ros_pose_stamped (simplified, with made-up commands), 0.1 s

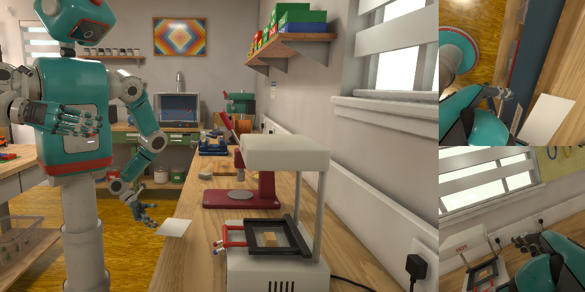R 344 -67 397, -8 95 -31, 99 10 4, 63, tips 10 -8 81, 14 69 82, 3 70 83, -8 70 80, -19 69 68. L 44 223 17, 89 45 -9, 10 0 99, 63, tips 10 8 81, 16 -68 82, 5 -70 83, -6 -26 44, -14 -26 40. Camera 883 -236 459, -73 65 -20, 67 75 1
right_pose: {position: {x: 0.3440, y: -0.0667, z: 0.3973}, orientation: {x: -0.533, y: -0.607, z: -0.409, w: 0.425}}
right_gripper: {position: 0.0634}
right_thumb: {thumb_x: 0.0098, thumb_y: -0.0076, thumb_z: 0.0813}
right_index: {index_x: 0.0139, index_y: 0.0694, index_z: 0.0821}
right_middle: {middle_x: 0.0026, middle_y: 0.0698, middle_z: 0.0827}
right_ring: {ring_x: -0.0083, ring_y: 0.0701, ring_z: 0.0803}
right_little: {little_x: -0.0186, little_y: 0.0686, little_z: 0.0676}
left_pose: {position: {x: 0.0437, y: 0.2230, z: 0.0173}, orientation: {x: 0.403, y: 0.618, z: 0.583, w: 0.341}}
left_gripper: {position: 0.0634}
left_thumb: {thumb_x: 0.0101, thumb_y: 0.0077, thumb_z: 0.0812}
left_index: {index_x: 0.0157, index_y: -0.0685, index_z: 0.0825}
left_middle: {middle_x: 0.0046, middle_y: -0.0698, middle_z: 0.0826}
left_ring: {ring_x: -0.0064, ring_y: -0.0265, ring_z: 0.0436}
left_little: {little_x: -0.0138, little_y: -0.0255, little_z: 0.0397}

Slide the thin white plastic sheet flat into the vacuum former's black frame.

right_pose: {position: {x: 0.3441, y: -0.0668, z: 0.3972}, orientation: {x: -0.533, y: -0.607, z: -0.409, w: 0.424}}
left_pose: {position: {x: 0.0425, y: 0.2156, z: 0.0203}, orientation: {x: 0.435, y: 0.588, z: 0.555, w: 0.397}}
left_thumb: {thumb_x: 0.0098, thumb_y: 0.0081, thumb_z: 0.0809}
left_index: {index_x: 0.0158, index_y: -0.0697, index_z: 0.0826}
left_middle: {middle_x: 0.0046, middle_y: -0.0697, middle_z: 0.0826}
left_ring: {ring_x: -0.0062, ring_y: -0.0264, ring_z: 0.0443}
left_little: {little_x: -0.0135, little_y: -0.0255, little_z: 0.0393}
